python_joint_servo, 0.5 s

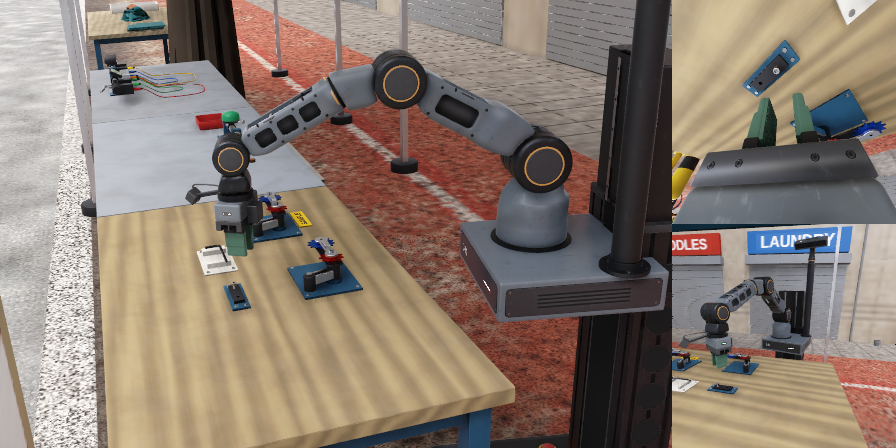R joints 1 51 67 0 62 19, 641 -9 102, 0 0 -100, -34 -94 0, 24. Torso joints 524. Base. Camera 547 1387 698, -6 -93 -37, -100 8 -4
arm.servo_j([0.018, 0.895, 1.162, 0.006, 1.084, 0.325])
arm.gripper.move(0.024)
torso.move(0.524)
base.move(0.000, 0.000, 0.000)

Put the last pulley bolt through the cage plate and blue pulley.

arm.servo_j([0.012, 1.021, 1.049, 0.003, 1.064, -0.208])
